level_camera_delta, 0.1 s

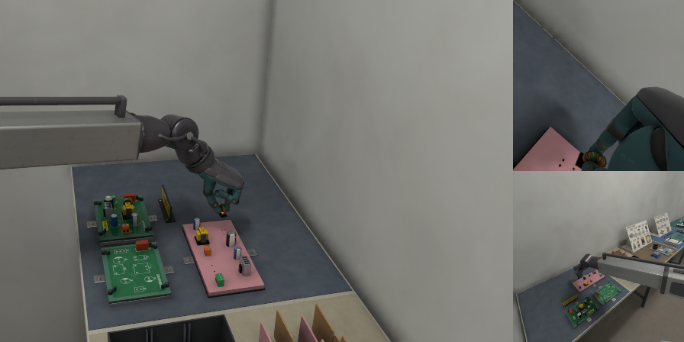R -24 679 1152, 1 100 -1, 93 0 37, 0, tips 15 38 121, 16 57 121, 7 32 72, -8 28 66, -17 31 57. Base. Camera 758, 3 45 89, 100 -8 0

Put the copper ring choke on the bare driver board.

R471493479499471501500t502513495i502488496m500500499r500500497l500500500 B500500500
